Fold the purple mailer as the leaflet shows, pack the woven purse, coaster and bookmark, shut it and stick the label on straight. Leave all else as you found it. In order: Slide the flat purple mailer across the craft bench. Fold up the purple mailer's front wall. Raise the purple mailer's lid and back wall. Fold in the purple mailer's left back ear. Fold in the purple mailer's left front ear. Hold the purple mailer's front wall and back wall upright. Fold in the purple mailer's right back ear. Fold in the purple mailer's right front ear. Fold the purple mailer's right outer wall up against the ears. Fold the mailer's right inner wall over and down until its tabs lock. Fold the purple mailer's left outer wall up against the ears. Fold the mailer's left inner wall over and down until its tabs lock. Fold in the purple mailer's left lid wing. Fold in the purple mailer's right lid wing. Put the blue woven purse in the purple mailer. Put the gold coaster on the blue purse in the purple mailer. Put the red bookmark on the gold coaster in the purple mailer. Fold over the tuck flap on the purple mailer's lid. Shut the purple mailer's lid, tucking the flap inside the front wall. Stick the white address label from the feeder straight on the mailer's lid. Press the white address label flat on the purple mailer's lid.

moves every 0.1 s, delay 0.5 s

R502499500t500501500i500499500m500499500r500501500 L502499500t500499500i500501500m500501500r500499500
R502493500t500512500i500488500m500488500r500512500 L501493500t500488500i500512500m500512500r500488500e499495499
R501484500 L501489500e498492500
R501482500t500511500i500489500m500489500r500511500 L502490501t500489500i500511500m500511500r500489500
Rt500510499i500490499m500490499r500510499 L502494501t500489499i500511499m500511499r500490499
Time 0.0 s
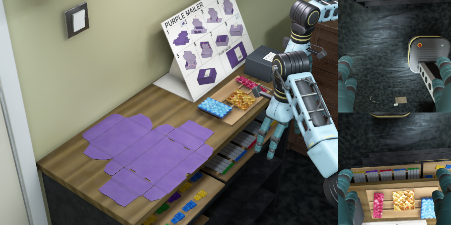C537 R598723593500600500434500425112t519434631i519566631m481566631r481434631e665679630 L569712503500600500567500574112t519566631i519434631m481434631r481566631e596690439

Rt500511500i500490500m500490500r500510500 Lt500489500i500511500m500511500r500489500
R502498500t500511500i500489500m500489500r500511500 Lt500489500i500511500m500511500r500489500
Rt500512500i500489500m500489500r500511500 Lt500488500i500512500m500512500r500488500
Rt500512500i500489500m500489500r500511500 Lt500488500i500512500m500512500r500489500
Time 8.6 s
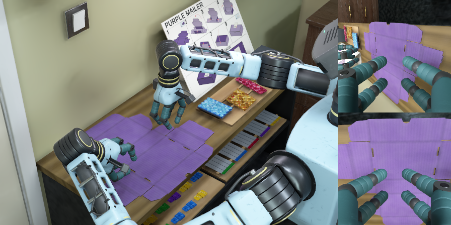C537 R498731546500600500436500424020t519482631i519518631m481518631r481482631e574692552 L469726496544570556457571445020t519518631i519482631m481482631r481518631e490716410

Lt500511503i500489503m500489503r500512503
Lt500537502i500462502m500462502r500538502
Lt500559492i500440492m500440492r500559492
Lt500560482i500439482m500439482r500561482
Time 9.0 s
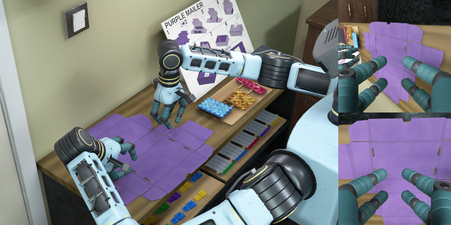C537 R498731547500600500436500424020t519482631i519518631m481518631r481482631e573692552 L470726496544571556457571444020t519518631i519482631m481482631r481518631e490716410

Lt500542480i500453478m500453478r500547478
Lt500522485
hold
hold
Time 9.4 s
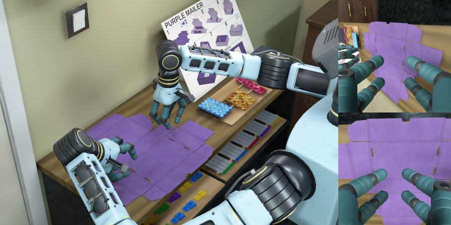C537 R498731546500600500436500424020t519482631i519518631m481518631r481482631e573692552 L470726496544570556457571444061t519540635i519463635m481463635r481537635e490716410

Rt500499500i500501500m500501500r500499500
Rt500488503i500512503m500512503r500488503
Rt500463502i500538502m500538502r500462502
Rt500441493i500560493m500560493r500440493
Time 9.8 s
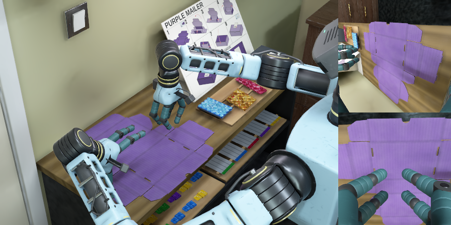C537 R498731546500600500436500424020t519482631i519518631m481518631r481482631e573692552 L470726496544570556457571444112t519593614i519408615m481408615r481591615e490716410

Rt500438481i500561483m500561483r500439483
Rt500458479i500547478m500547478r500453478
Rt500479485
hold
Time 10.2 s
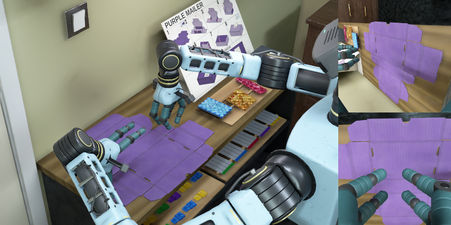C537 R498731546500600500436500424031t519476633i519523632m481523632r481477632e573692552 L470726496544570556457571444112t519593614i519406613m481406613r481592614e490716410

hold
R501511502t500507505i500493505m500493505r500507505 L503500499t500493505i500507505m500507505r500493505
R500524503t500513509i500487509m500487509r500513509 L505501498501500499500t500487509i500513509m500513509r500487509
R499540505t500513508i500487508m500487508r500513508 L508503496502500498500t500487508i500513508m500513508r500487508
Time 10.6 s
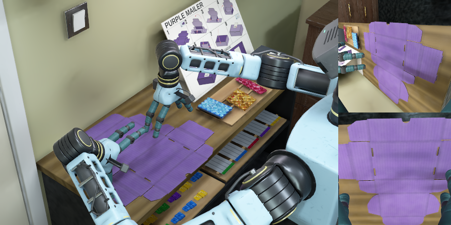C537 R498731546500600500436500424112t519410617i519587619m481587619r481413619e573692552 L470726496544570556457571444112t519593614i519406613m481406613r481592614e490716410

R498551506t500501501i500497502m500497502r500503502 L510505495503500498500t500488508i500513508m500512508r500488508
R498557507t500509505i500485508m500485508r500515508 L512508492505500497500t500490506i500511507m500511507r500490506
R499558506500499500500t500502501i500499500m500499500r500500499 L515509490506500496500t500487508i500511507m500511507r500487508
R500549504t500514507i500482508m500482508r500518508 L518511488507500495500t500487506i500512508m500514508r500486507
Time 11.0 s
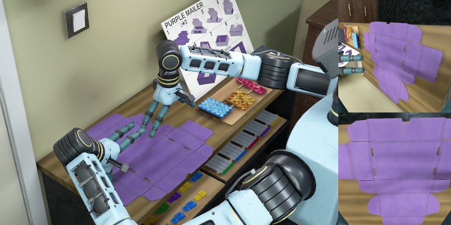C537 R498733547500600500436500424112t519409616i519590616m481590616r481410616e574694552 L470726496544570556457571444112t519590616i519408615m481408615r481590616e491716410

R500538502t500501501i500502499m500502499r500498499 L521513487507500495500t500488504i500512506m500513506r500487505
R501525502t500499500 L523516485508500494500t500489501i500512503m500512503r500488502
R502515500t500496498 L525517484509501493500t500487500i500513501m500511501r500487500
R509507494i500504498m500504498 L527518483510501492500t500488500i500512500m500512500r500488500
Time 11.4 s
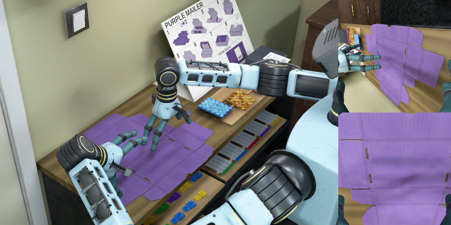C537 R497751549500600500436500424112t519420623i519578624m481578624r481422624e573701550 L473728494546567559459575447112t519575626i519423625m481423625r481576625e494718405

R517503488 L528518482510501492500t500488500i500512500m500512500r500489500
R526501481500499500500i500501499m500501499r500499499e521514524 L528519482510500492500t500488500i500512500m500512500r500488500
R533501477500498500500 L528519482510500492500t500488500i500512500m500512500r500488500
R537501474 L528519482510500492500t500488500i500512500m500512500r500488500
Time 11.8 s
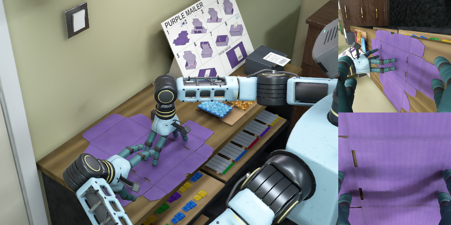C537 R496764550501600500436500423112t519423625i519575625m481575625r481424625e573705547 L480733489550558565464582454106t519559631i519437631m481437631r481561631e501722396

R537500473500498499500i500499500m500499500 L527518482509501493500t500488500i500512500m500512500r500488500
R535500475499498499500r500501500 L526517483509501493500t500488500i500512500m500512500r500488500
R530500478 L525517484508500493500t500488500i500512500m500512500r500488500
R521500485 L523516486508500494500t500488500i500512500m500512500r500488500e528507493
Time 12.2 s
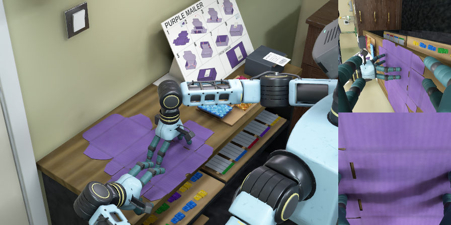C537 R501765546500600500437500423112t519422624i519579623m481579623r481421624e579710554 L489739483555545571472590465077t519544631i519451631m481451631r481547631e512728389

R512500492i500499501 L521514487507500495500t500495500i500512500m500512500r500488500
R506500497r500500501 L517511489506501496500t500495500i500512500m500512500r500489500
Rt500501500 L515509491505501496500t500496500i500506500m500506500r500494500
Ri500499501m500500501 L511507494503501497500i500506500m500506500r500496500
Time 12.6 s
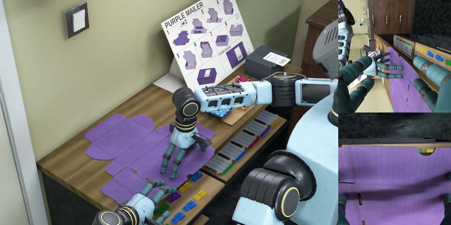C537 R513765537499600501438500421112t518421624i519579623m481578623r481422623e587714560 L497745477558531575480595476049t519530631i519464631m481464631r481534631e524734385

L508505496502500498500t500497499i500505499m500505499r500495499
L505502498501500499500t500494498i500510497m500510497r500489497
Rr500501500 L503501499t500501500i500501500m500501500r500500499
Rm500499500 Lt500502501r500503501
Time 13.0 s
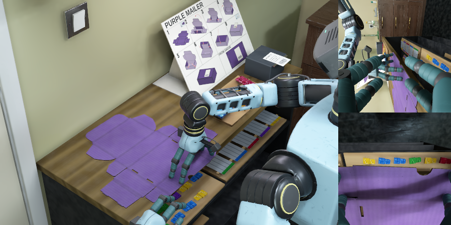C537 R517765534500600500439500421112t518422624i519578623m481578623r481422623e588715560 L504749473560521577487598484027t519521631i519478631m481478631r481521631e532735383

Lt500503501r500505501
Rt501500501
Ri500498501
R501497500
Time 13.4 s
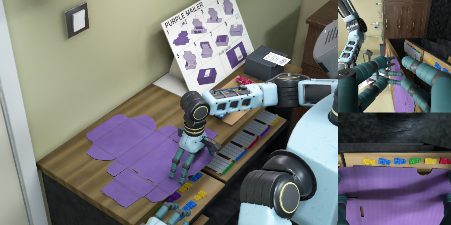C537 R517765534500600500439500421112t518422623i519578624m481579624r481422624e588715560 L506751472560517578489598486014t519515630i519485630m481485630r481514630e534736383

R500491501m500499501
R493488507t500501500
R480488517500502500500i500500499
R469492526500503500500t499500499i500501499
R461496531501504501500m500501499 L501499500
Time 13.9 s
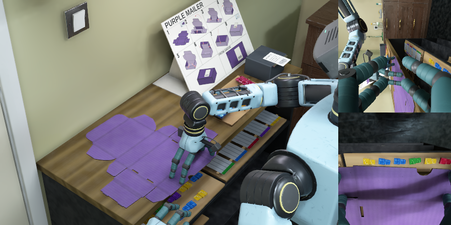C537 R517765534500600500439500421112t519422624i519578624m481578623r481422623e588715560 L506751471561517578489598486019t519518631i519482631m481482631r481518631e534736383

R462501530501503501500
R469507525501503501500
R480511517
R490512510
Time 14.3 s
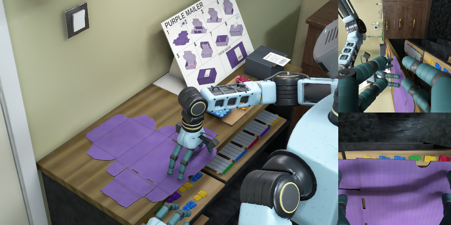C537 R513761537501600499438500422112t519423624i519577624m481577624r481422624e584712559 L506751472561517578489598486019t519518631i519482631m481482631r481518631e534736383

R497509504
hold
Rt500499500m500499501
Rt500503502i500494504m500493504r500507504
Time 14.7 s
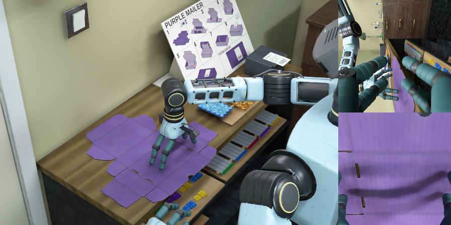C537 R500762547501600499435500424112t518422623i519578624m481578623r481422624e576707551 L506751472561517578489598486019t519518631i519482631m481482631r481518631e534736383

Rt500507503i500487506m500486506r500513506
Rt500509504i500485507m500484507r500516507
R502503500t500505503i500490505m500490505r500510505
R505504499t500501501i500495502m500495502r500505502
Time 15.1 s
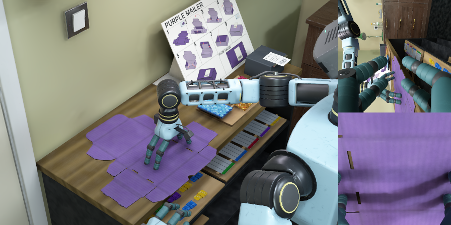C537 R499765548500600500435500424112t518422623i519578623m481579623r481422624e575707549 L506751471561517578489598486019t519518631i519482631m481482631r481518631e534736383

R509505496t500499500i500499501m500499501r500501501
R514505492500499499500t500499500i500501500m500501500r500499500
R517505489t500498499m500502499r500499499
R517505489500498499500t500498499i500501499m500502499r500498499
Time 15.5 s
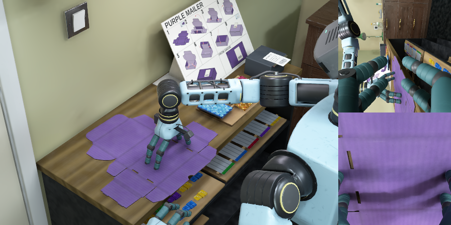C537 R498764548500600500435500424112t518427626i519573626m481572626r481427626e575707550 L506751471561517578489598486019t519518631i519482631m481482631r481518631e534736383

R514504491i500501499
R510504494m500501499r500499499
Rt501499500i500501500r500499500
Rm500501500r500499500
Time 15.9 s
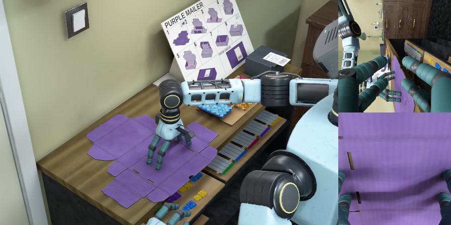C537 R501764547500600500435500424112t518426626i519574626m481573626r481426626e578709553 L506751472561517578489598486019t519518631i519482631m481482631r481518631e534736383

hold
hold
hold
R505503497
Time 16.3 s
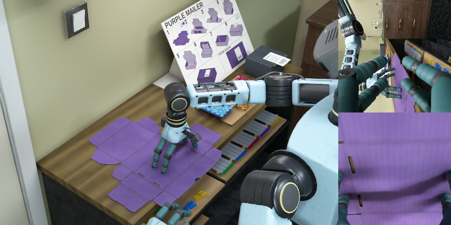C537 R504764544500600500436500423112t518424625i519576624m481576624r481424625e580711555 L506751471561517578489598486019t519518631i519482631m481482631r481518631e534736383

R509503495
R514503491i500499500
R519503487500499500500i500499500e512506510
R523503484m500499500
R525503482
R525503482
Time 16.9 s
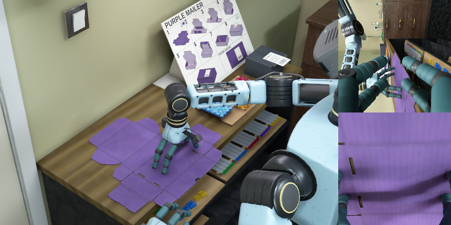C537 R505765543500600500436500423112t519422624i519578624m481578624r481423625e581711555 L506751471561517578489598486019t519518631i519482631m481482631r481518631e534736383

R523503484t500501500r500501500
R519503486499499499500
R515503490
R510503494
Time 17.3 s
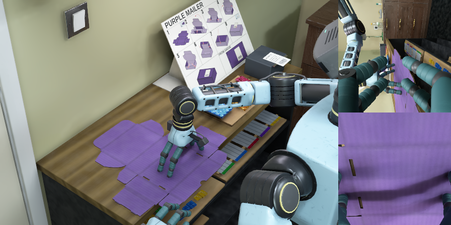C537 R510765539499600501437500423112t519422624i519578624m481578624r481422624e585713559 L506751471561517578489598486019t519518631i519482631m481482631r481518631e534736383

Rt500502501i500497502m500497502r500503502
Rt500504502i500494503m500494503r500505503
Rr500506503
Ri500494503m500494503
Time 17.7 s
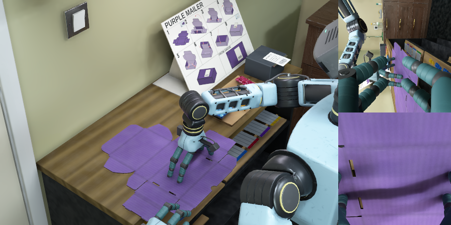C537 R517765534500600500437500422112t519422624i519578623m481578623r481422624e589716561 L506751471561517578489598486019t519518631i519482631m481482631r481518631e534736383

Ri500495503m500495503
R502503500t500502501r500504502
R500503501
R498503503i500496502m500496502r500503502
R497503504i500497501m500497501r500502501
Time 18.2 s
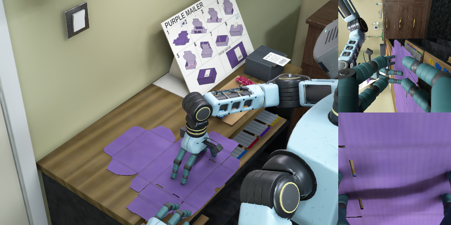C537 R518765533500600500437500422112t518423624i519577624m481577624r481424624e589716561 L506751471561517578489598486019t519518631i519482631m481482631r481518631e534736383

R497503504500501500500t500500501i500498501m500498501
Ri500499501m500499501r500501501
R500503502r500502501
Rt500501500
Rr500501501
Ri500499500m500499500r500501500
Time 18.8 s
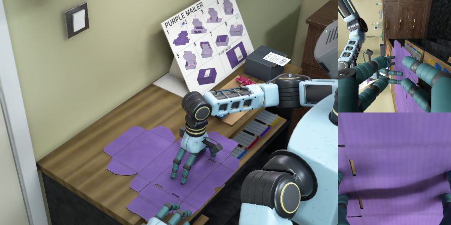C537 R517765534500600500437500422112t519423624i519577624m481577624r481423624e589715560 L506751471561517578489598486019t519518631i519482631m481482631r481518631e534736383

L501502501
R501504501t500499500r500501500 L501515501502500499500
R501506501 L502529502503500497500
R501507501t500502501i500497502m500497502r500503502 L504540504504500496500
R501508501t500502501 L508540508504500497500
Ri500498502m500498502r500502502 L515528518
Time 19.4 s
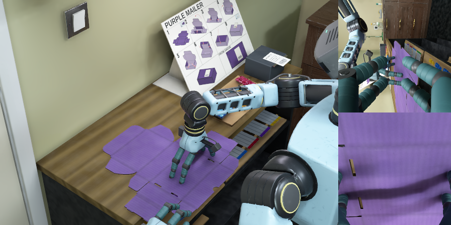C537 R517765534500600500437500423112t519423624i519577624m481577624r481423624e589715560 L506751471561517578489598486019t519518631i519482631m481482631r481518631e534736383

Ri500498501m500498501 L522514528501500499500
Rt500501501i500499501m500499501r500502501 L528503536
Rt500501500 L530499539e508508508
L527496536499500500500
